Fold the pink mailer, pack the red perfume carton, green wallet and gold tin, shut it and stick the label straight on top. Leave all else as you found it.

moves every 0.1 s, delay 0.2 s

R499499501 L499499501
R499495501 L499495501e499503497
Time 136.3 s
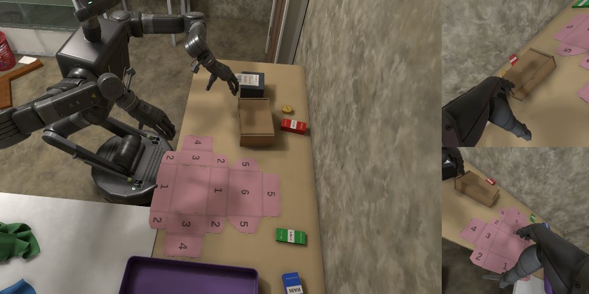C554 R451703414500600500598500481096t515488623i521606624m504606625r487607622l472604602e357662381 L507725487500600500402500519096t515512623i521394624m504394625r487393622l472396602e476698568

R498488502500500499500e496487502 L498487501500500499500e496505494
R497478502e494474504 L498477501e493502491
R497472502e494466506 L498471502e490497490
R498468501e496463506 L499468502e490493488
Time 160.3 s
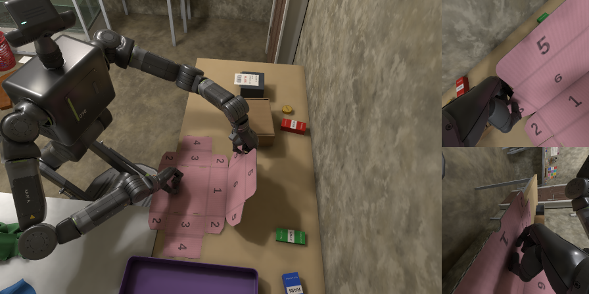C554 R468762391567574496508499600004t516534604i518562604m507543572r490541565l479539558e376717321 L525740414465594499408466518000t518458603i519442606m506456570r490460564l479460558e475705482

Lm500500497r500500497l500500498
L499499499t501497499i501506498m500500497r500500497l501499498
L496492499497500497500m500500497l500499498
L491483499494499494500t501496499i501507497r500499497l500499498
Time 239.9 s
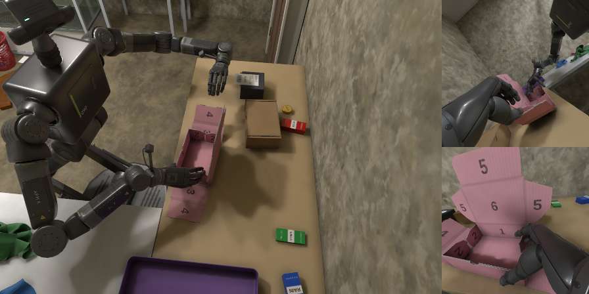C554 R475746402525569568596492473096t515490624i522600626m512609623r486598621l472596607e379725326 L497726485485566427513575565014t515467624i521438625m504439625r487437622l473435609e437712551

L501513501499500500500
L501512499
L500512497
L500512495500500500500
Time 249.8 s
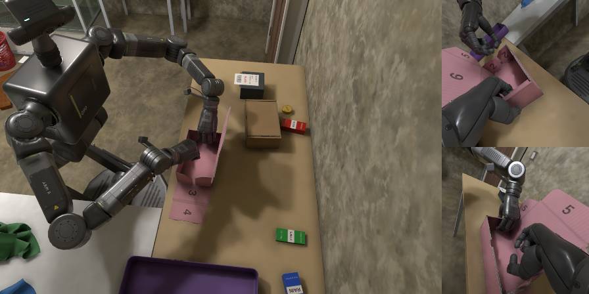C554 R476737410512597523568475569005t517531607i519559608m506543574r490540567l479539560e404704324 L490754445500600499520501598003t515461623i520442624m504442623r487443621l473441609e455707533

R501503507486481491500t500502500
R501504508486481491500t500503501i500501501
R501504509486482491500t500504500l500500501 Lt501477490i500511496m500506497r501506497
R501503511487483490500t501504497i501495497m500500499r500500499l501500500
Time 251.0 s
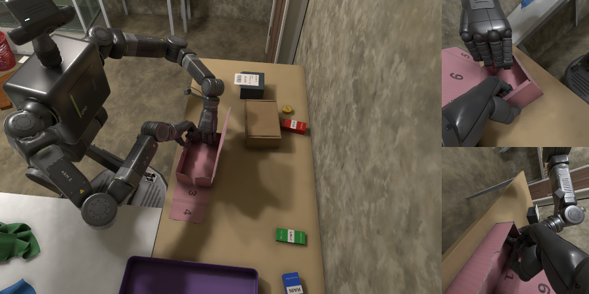C554 R478740428552585491516501599000t517536607i519557607m506543574r490540566l479539560e421704339 L490754445500600499520501598003t515461623i521442624m504442623r487443621l473441609e455707532

R503507517500500498500
R502511508
R500512502
R500510498
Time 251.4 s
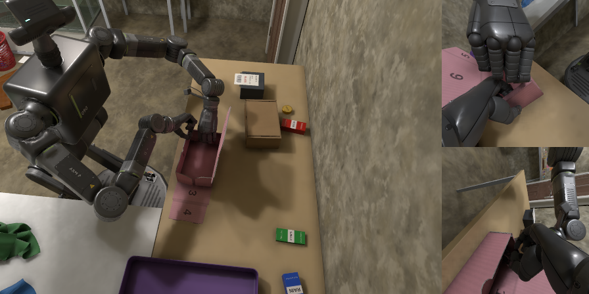C554 R479741440563577489517500599000t517536607i519557607m506543574r490540567l479539560e424709346 L490754445500600499520501598003t515461623i521442624m504442623r487443621l473441609e456707533

R500511497
R500513496i499502502
R500516496 Lt500478491r501505498
R499518496
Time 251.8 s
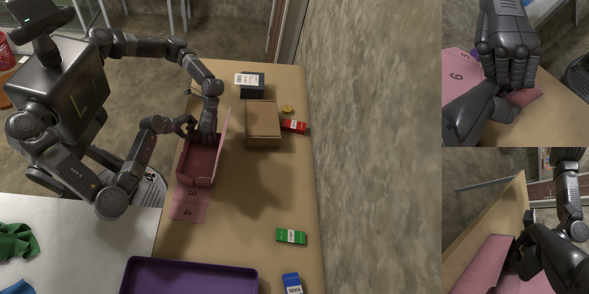C554 R479743441564576490516499599000t517536607i519556606m506543574r490540567l479539560e424711347 L490754445500600499520500598003t515461623i521442624m504442623r487443621l473441609e455707533

R499519496i499503503
Ri499503504
hold
Ri499503505
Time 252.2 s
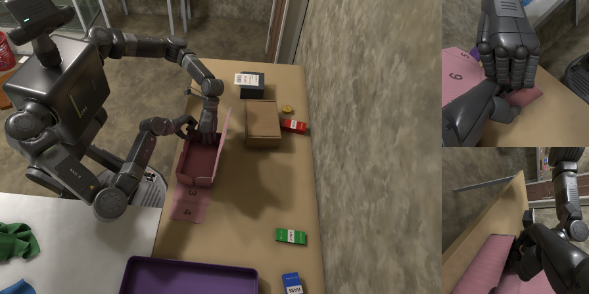C554 R479744441565576492516497599000t517536607i519556606m506543574r490540567l479539560e423712347 L490754445500600500520500598004t515461623i521442624m504442623r487442621l473441609e455708532

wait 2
R500518496
L501500500
Ri499504505
Lt501479491i500513495m500508496r501506497
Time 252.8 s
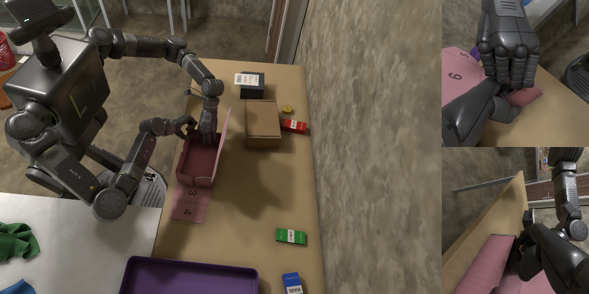C554 R479744441565576492516496599000t517536607i519556607m506543574r490540567l479539560e422712346 L490755445500600500520500598004t514461623i521442624m504442623r487442621l473441609e455708532

hold
Ri499504504 Lt501480491i500512495
R500509497t500494501i498511504 Lt500490496i499506498m501504498r500503499
R499495498t500489501i498518503 Lt499500500i499500500m501500500r500500501
R497483488497501506500t499485500i497525501 Lt500501500i499499500m500499500r500499500l500499500
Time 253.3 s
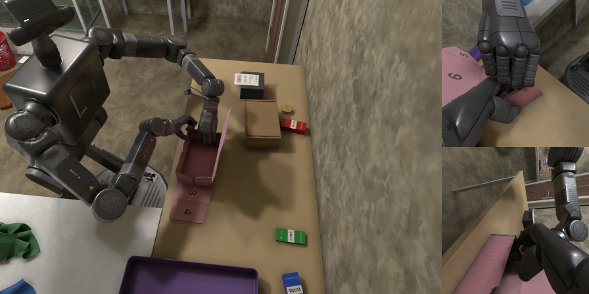C554 R479744441565576493516496599000t517536607i518557608m506543574r490540567l479539560e422712346 L490754445500600500520500598004t515461623i522442624m503442623r488443621l473441609e456708532

R494473472500500512500t498483502i497528499 Li500498500m500498500r500497500l500498500
R492473450503500519500t498489502i498512500 Lt500501499i500497500m500497500r500497500l500497500
R491480436506500523500t499493501i500499500 Lt500502500i500496500m500496500r500496500l500496500
R494486428508500524500i501492500 L498492498500499500500t500510501i500493501m500493501r500492500l500492500
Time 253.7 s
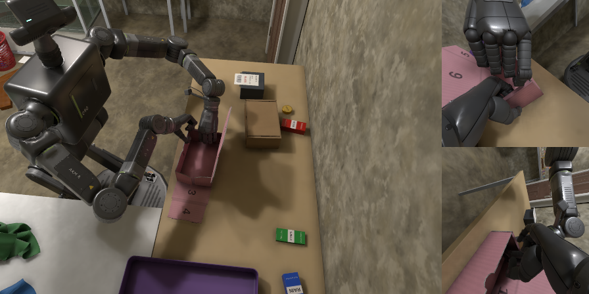C554 R478740438560579490517499599022t517523608i516578610m506543574r490540567l479539560e423706343 L490755446500600500520500598007t515463623i521441624m504441624r488441622l473440609e456708532

R497490425510500524500 L498480498500498500500l500492500
R498492425511500523500 L499465498500497500500
R498493425511500522500 L499455498m500499501
R500495426510499518500 L498459493500492500500t500502500m500499501
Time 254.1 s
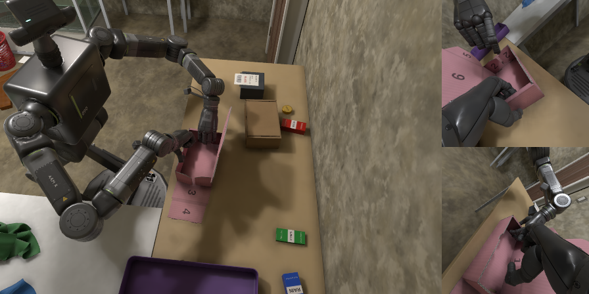C554 R474734410530595499517495598033t516514609i515581610m506543574r490540567l479539560e411695325 L490752445500600500519500598022t515471624i521434625m504434624r487433621l472432609e456707533

R502498426509498513500 L495472486501483500500
R504502426507498507500 L493487479501473500500
R505504427505498503500e489498494 L492496474501467500500
R504504444503498501500 L491501471501464500500
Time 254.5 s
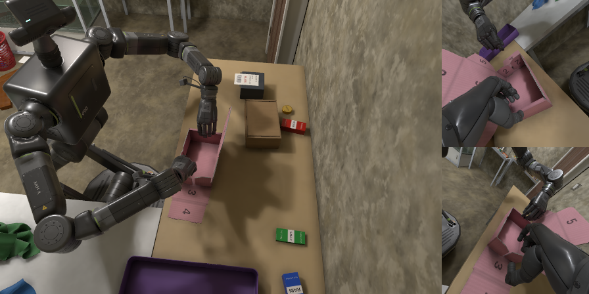C554 R473732381506599514519485597033t515514609i515580610m506543574r490540567l479539560e399695318 L489737442500600500507500600026t514474624i521433625m504432625r487432621l472430609e458701533

R501501472 L491502471500463500500
L493502478500472500500
L497500489499485500500
hold
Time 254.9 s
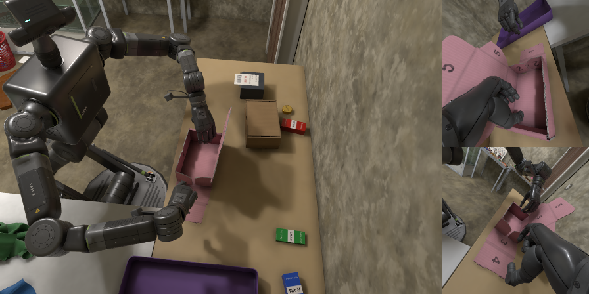C554 R474734359503598520517480597033t515514609i515580610m506543574r490540567l479539560e396694316 L486737431500600502461498592027t514474624i521433625m504432625r487432621l472430609e460702528

hold
L499500502
hold
hold
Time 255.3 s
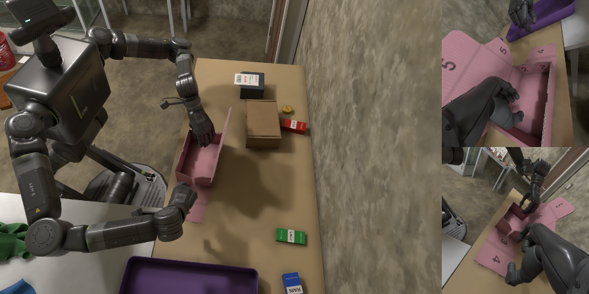C554 R474734359503598519517481597033t515514609i515580610m506543574r490540567l479539560e396694316 L485737428499600501449499586027t514474624i521433625m504432625r487432621l472430609e461703525

L499499502
R499499502 L498500503
hold
hold
L499499501
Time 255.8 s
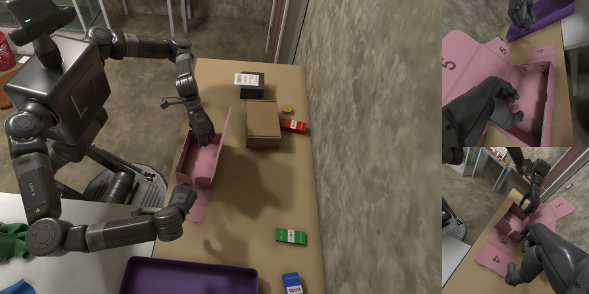C554 R474734359503598519517481597033t515514609i515580610m506543574r490540567l479539560e396694316 L485737428499600501450499586027t514474624i521433625m504432625r487432621l472430609e461703525

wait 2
Lt501502501i500496501m500501499
Lt501511502i499486502m500512491r500506497l501502499
Lt500525502i496473501m501519475r501522482l504517493
Lt500531499i495472499m502522458r502529460l507531475
Lt500526496i496477496m502511462r503519454l505527458
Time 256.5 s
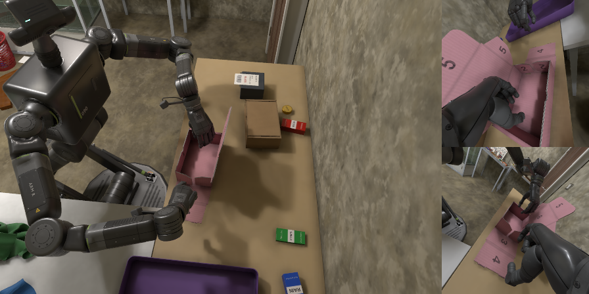C554 R474734359503598519517481597033t515514609i515580610m506543574r490540567l479539560e396694316 L485737429499600501450499586034t515481626i520423627m504440619r487436619l473432608e461703526

Lm501503477r501504469l502512463
L499499501t500507498r500499485l500500480
Lm500500497r500499495l500498493
Ll500499497
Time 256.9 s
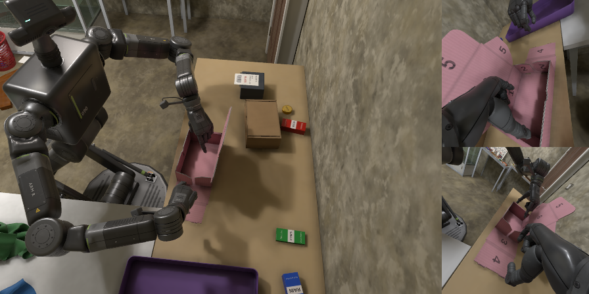C554 R474734359503598519517481597033t515514609i515580610m506543574r490540567l479539560e396694316 L485737429499600501450499586068t515511623i516398625m506456576r490460571l479462565e461703526

Lr500500498
Ll500500498
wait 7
R499503501 L499500501t500490502i499504501
R498508501 L499501501t500485502i499509501
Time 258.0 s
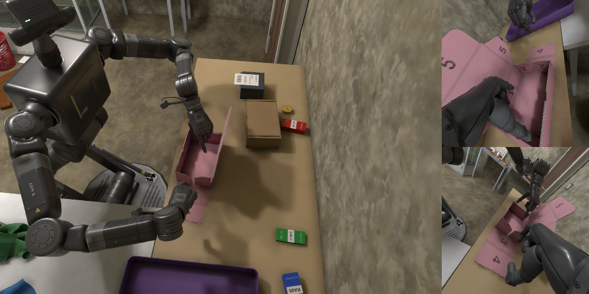C554 R474734359503598519517481597033t515514609i515580610m506543574r490540567l479539560e396694316 L485737429499600501450499586070t515513623i516398625m506456574r490460566l478461560e461703526

R498511501 L500502501t500485499i499511500
R498511500500501499500 L500502501500501500500t500488494i500506499
R498511500 L499502502t500489487i500502497
R497511500 L499502502t501489485i500505490
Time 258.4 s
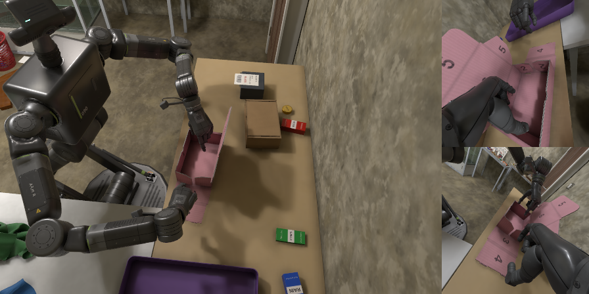C554 R474737359503598519517481597033t515514609i515580610m506543574r490540567l479539560e396695316 L485738429499600501450499586048t515497624i515410627m506456574r490460566l478461560e460704526

R498511501 L499502501t501491488i501511482
R498511500 L500502501t501488494i501510485
R498511500499501500500 L500502501500501500500i502509491
R498510500 L500502501t500496499i501510498
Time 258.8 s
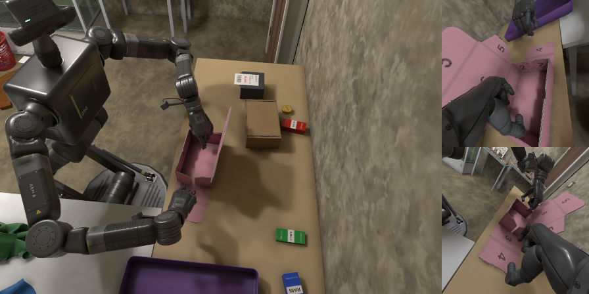C554 R473742359504598519517480597033t515514609i515580610m506543574r490540567l479539560e395697316 L485739429499600501450498587029t516483608i515421612m506456574r490460566l478461560e460704526

R498506501 L499504501i501506499
L499507501t500501500i500505500
L499509501i500502500
L499511501t501498500
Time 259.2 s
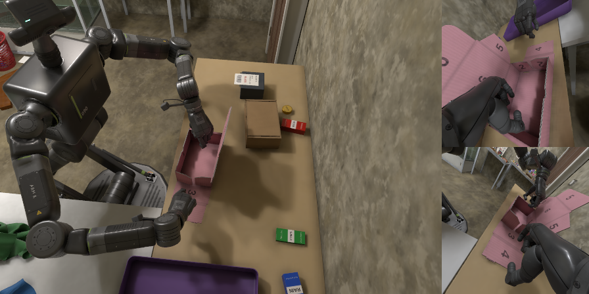C554 R473746359504598518518481597033t515514609i515580610m506543574r490540567l479539560e394699316 L485741429499600501451498587019t516477606i517430607m506456574r490460566l478461560e460705526

L499511501i500502499
L499511501t501494498i501506498m500500497r500499498l501500498
L500511501t500499500i500501500m500501500r500499500l501500500e499502501
L499512501i500498501m500500501r500500501
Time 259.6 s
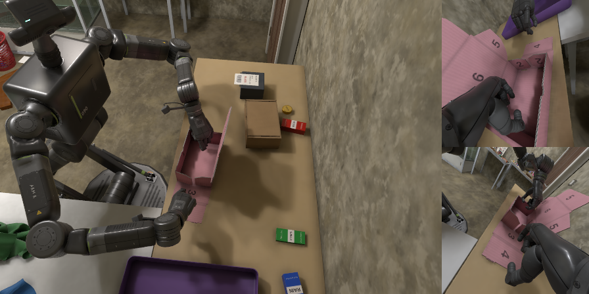C554 R473746359504598518518481597033t515514609i515580610m506543574r490540567l479539560e394699316 L485745429499600502451498587016t517476606i517432607m506456574r490460566l478461560e459707526

L500511501t500501501
L499511501
L499511501
L499510500
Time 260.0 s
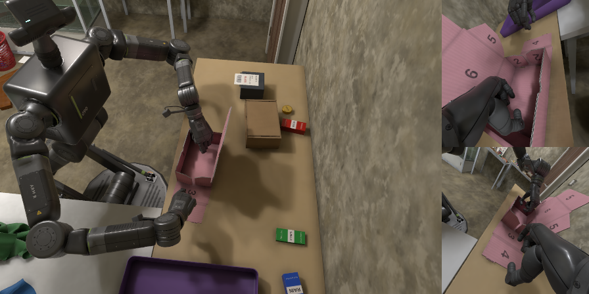C554 R473746359504598518518481597033t515514609i515580610m506543574r490540567l479539560e394699316 L485750429499600502451498587015t517474606i517432608m506456574r490460566l479461560e458708527

L499506501
hold
hold
hold
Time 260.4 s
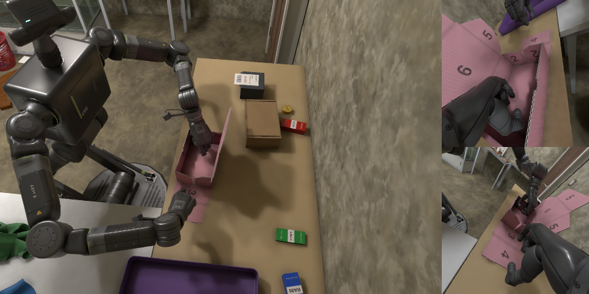C554 R473746359504598518518481597033t515514609i515580610m506543574r490540567l479539560e394699316 L485754429499600502451498587015t517474607i517432608m506456574r490460566l479461560e457710527

hold
hold
L500498500
hold
L500498500
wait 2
R500516501 L500510501
R500532501e503510505 L500521500
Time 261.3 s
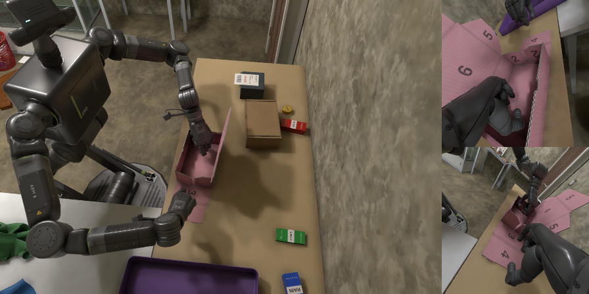C554 R473746359504598518518481597033t515514609i515580610m506543574r490540567l479539560e394699316 L485754429499600502451498587015t517474607i517432608m506456574r490460566l479461560e457710527

R499537501 L499524500
R500527501 L499517501
R499519502 L499513501
R499512502 L499511501
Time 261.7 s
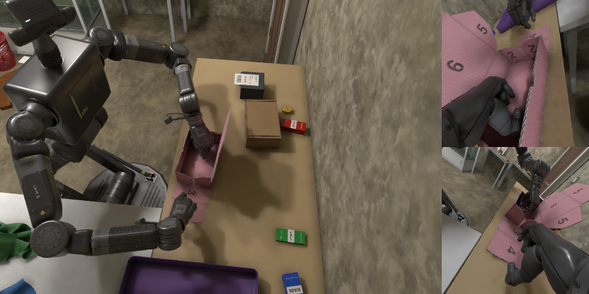C554 R473755359504598518518481597033t515514609i515580610m506543574r490540567l479539560e395702318 L485760429499600502451498587015t517474607i517432608m506456574r490460566l479461560e456712526

R500505501 L499508502
L498508502
Li499499502
R500500501t500499501 Lt500501501
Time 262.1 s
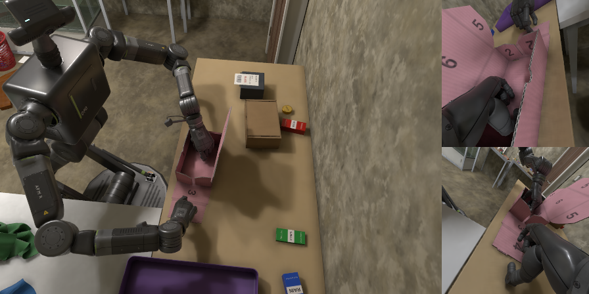C554 R473761359504598518518481597033t515514609i515580610m506543574r490540567l479539560e395705319 L485763429500600501451499587014t517474606i518432606m506456574r490460566l479461560e455714526

hold
R501500504 Li499499503
R502501508
R503501513 Li499498503
R502501515t499499501 Li499498503
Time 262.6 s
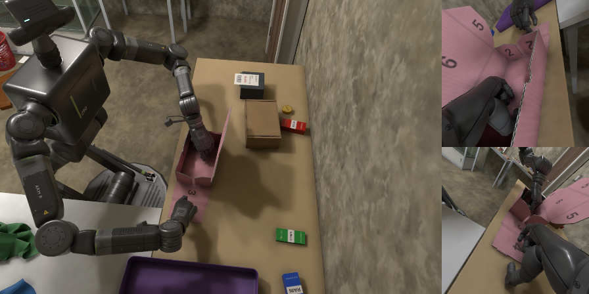C554 R473761360504598518518482597033t516513609i515580610m506543574r490540567l479539560e395705319 L485763429500600501451499587014t517474606i517433606m506456574r490460566l479461560e455714526

R502498513 Lt500501502
R501494507 Li499497504
R500493502t500502500
R499494495
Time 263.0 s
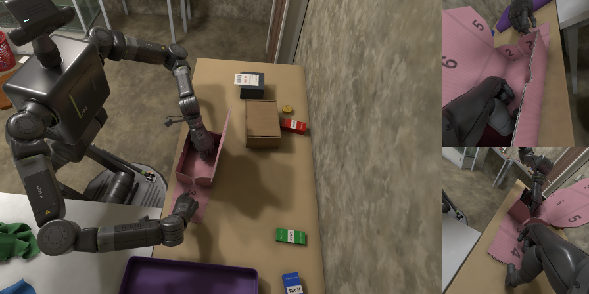C554 R474760364504598517519482597036t515511610i515580610m506543574r490540567l479539560e396705320 L486763429500600500451500587014t517474606i517433607m506456574r490460566l479461560e455714526

R499499493t500504499 Li498496503
R499505495t500502499
R500507502t500500499 Li498495504
R501504508
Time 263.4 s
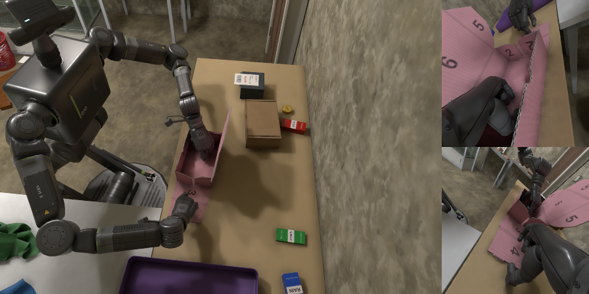C554 R473759362504598518518481597034t515513610i515580610m506543574r490540567l479539560e396705319 L486763429500600500451500587014t517474606i517433607m506456574r490460566l479461560e455714526

R502499509502500500500t500499500
R501495505504500500500 Li498494504
R500491503509500499500e498501499
R500488501515500497500t500502500e496504499
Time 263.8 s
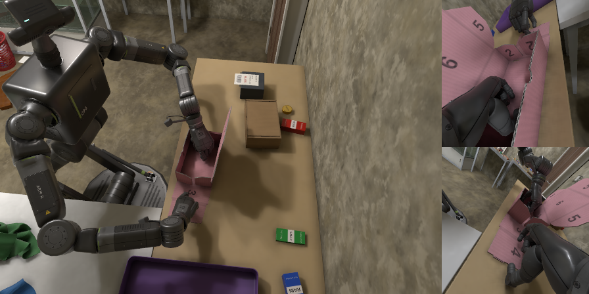C554 R474761364504598519518480596035t515512609i515580610m506543574r490540567l479539560e396706320 L486762429500600500451500587014t517474607i517433607m506456574r490460566l479461560e455714526

R500486500519500496500t500503500 Li498493504
R500485500521499496500
R500487501517499497500t500504499
Lt501501501i498492504
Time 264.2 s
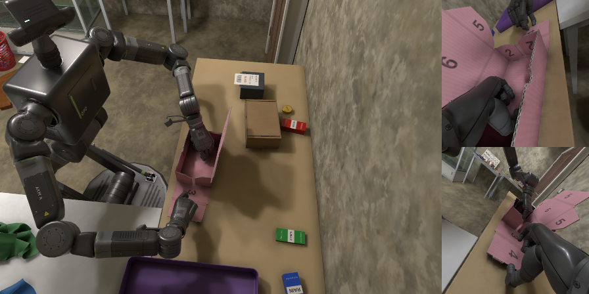C554 R474756363508592538517461590035t515511610i515580610m506543574r490540567l479539560e395707320 L485762429500600500451500587014t517474607i517433607m506456574r490460566l479461560e455714526

R500497503503500500500
Rt500503499
hold
R501497504502500500500 Li498491505
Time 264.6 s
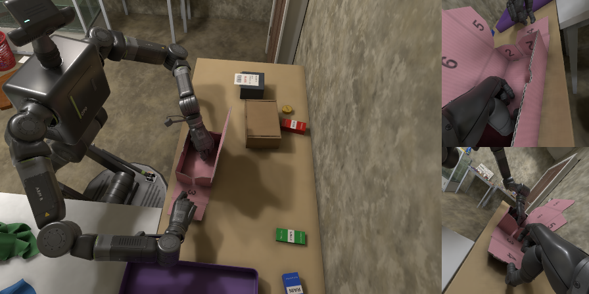C554 R474753363510587548516451585034t515513610i515580610m506543574r490540567l479539560e394710321 L485763429500600500451500587014t517474606i517433607m506456574r490460566l479461560e455714526

R501486506507500499500
R501472510512500498500
R502460518511499498500
R504456526507499499500e500492497
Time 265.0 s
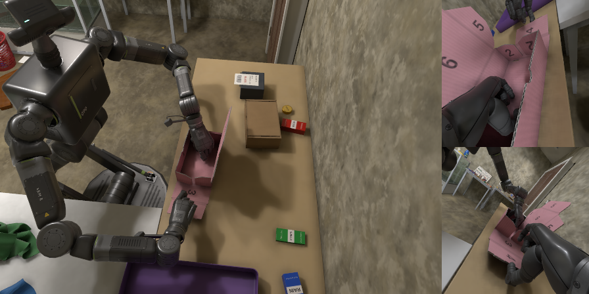C554 R474750364511584553516446583033t515513609i515580610m506543574r490540567l479539560e394710321 L485762429500600500451500587014t517474606i517433607m506456574r490460566l479461560e455714526

R506457534t501502500e504489497 Li498490505
R506461539e507490499
R507468545500500500500e511494502
R508475548498500500500t501501500e515495505 Li498490505
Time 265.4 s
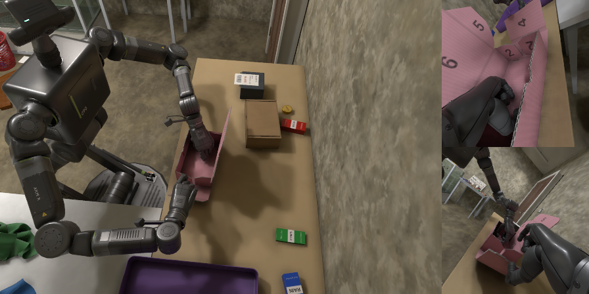C554 R476734374512579560514439578032t515514609i515580610m506543574r490540567l479539560e394708320 L485763429500600500451500587014t517474606i517433607m506456574r490460566l479461560e455714526

R509484549497500501500e519496509
R510490550496500501500e522496512 Lt501502501
R511495548495501501500t500500501 Li498490505
R509497539494501501500
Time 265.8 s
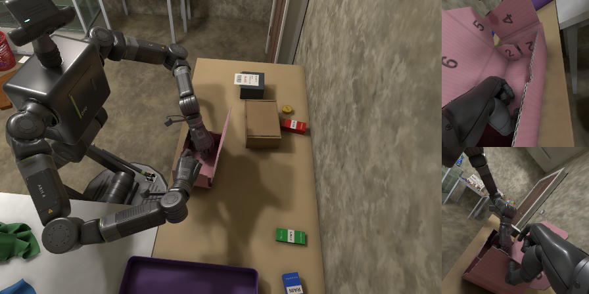C554 R479725393511581557515442580032t516515609i515580610m506543574r490540567l479539560e400705322 L485762429500600500451500587014t517474606i517432607m506456574r490460566l479461560e455714526

R503495507498500500500t499499501 Li498489505
R497492474502500499500
R493490453504501499500e479496484
R492488451505500499500e479494484
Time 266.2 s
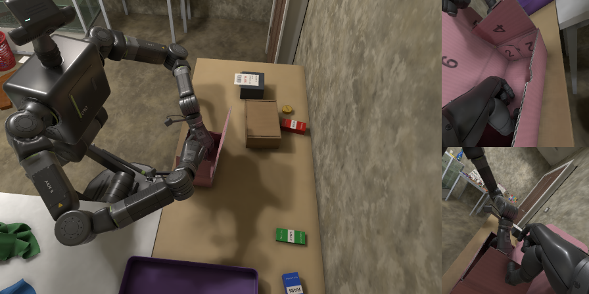C554 R481723402510584553515446583033t516514610i515580610m506543574r490540567l479539560e407704326 L485762429500600500451500587014t517474606i517432607m506456574r490460566l479461560e455714526

R492485452506500499500t501500499 Lt500502501
R493486456506500499500t500500499
R495490471 Li497489506
R498496488 Lt500502501
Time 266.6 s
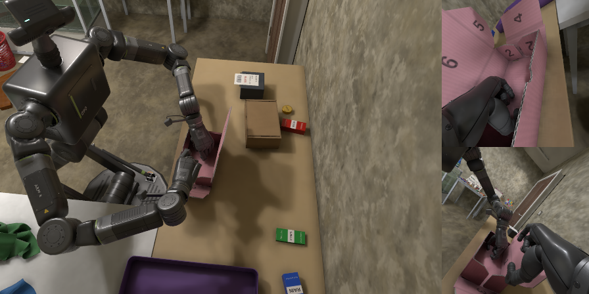C554 R478718384512580559515440579033t516514609i515580610m506543574r490540567l479539560e399702320 L485762429500600500451500587015t517474606i517432607m506456574r490460566l479461560e455714526

R500499499
Lt500502501
hold
hold
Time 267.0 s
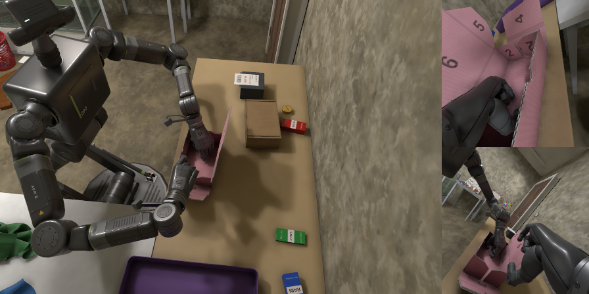C554 R477716378512579560515438577033t515514609i515580610m506543574r490540567l479539560e396702318 L485762429500600500451500587015t517474607i517432607m506456574r490460566l479461560e455714526

hold
R502500500
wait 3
Rt500500501i500500501
Rt500498504i500503505m500500504
Rt502492510i501511512m499503520r500498512l500499504 Lt499501500
Rt499483514i503519513m498524542r498509538l501500525
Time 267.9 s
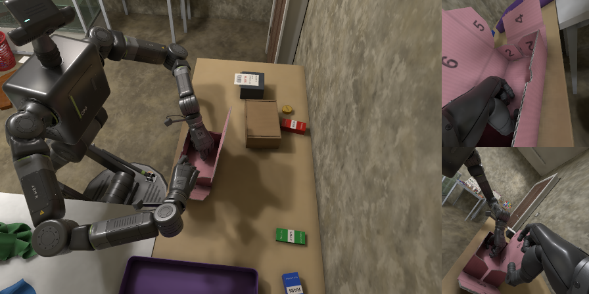C554 R477717378512579560515439578033t515514609i515580610m506543574r490540567l479539560e397702318 L485762429500600500451500587015t517475607i517432607m506456574r490460566l479461560e455714526

Rt500479509i504517508m498555544r497539553l497524545 Li497488506
Rt501484504i505512502m499552528r496564540l492559538
Rt501492500m500534508r499549517l492562516
Rt499496500m500517500r501525500l496537498
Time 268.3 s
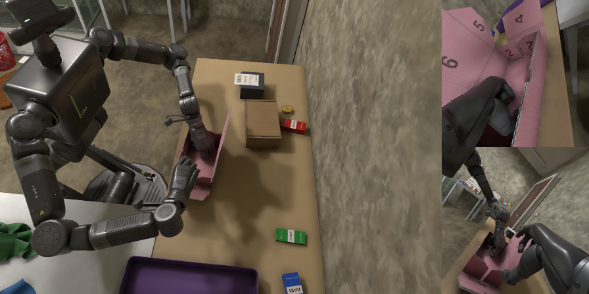C554 R477717378512579560515439578061t516501623i517598624m505555609r489542594l480536577e397702318 L485762429500600500451500587016t517475606i517432607m506456574r490460566l479461560e455714526

Rr501512498l500513495
R500500499t499503501i500498501m500497500r500503498l501494503
R499501493502500500500t499510501i500492501m500489499r500494499l501494503 Lt501500500
R499501487503500500500t500511501i500489501m500489500r500489499l500494503
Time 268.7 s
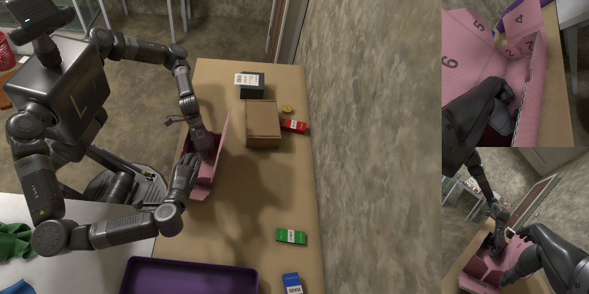C554 R477717378512579560515439578096t516488623i521606624m504605626r487601623l472600605e397702318 L485762429500600500451500587016t517475606i517432607m506456574r490460566l479461560e455714527

R498501483504500500500t500512500i500487500m500489500r500488500l500493502
R498501483504500499500t500511500i500489500m500488500r500488500l500489502
R498501483504500499500t500512500i500489500m500488500r500487500l500490501 Lt500499500
R498501483503500499500t500512500i500488500m500488500r500488500l500489500
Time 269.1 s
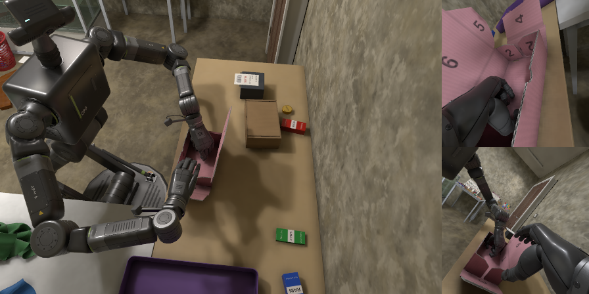C554 R477717374512577563514436575078t515500624i521593626m504593625r487592621l472592608e395702318 L485762429500600500451500587016t517475606i517432607m506456574r490460566l479461560e455714527

R498501484503500500500t500511500i500489500m500488500r500488500l500489500
R498502484503499500500t500510500i500488500m500488500r500488500l500488500
R499503484504500500500t500510500i500488500m500488500r500488500l500488500
R499504485504500499500t500510500i500487500m500490500r500493500l500495500
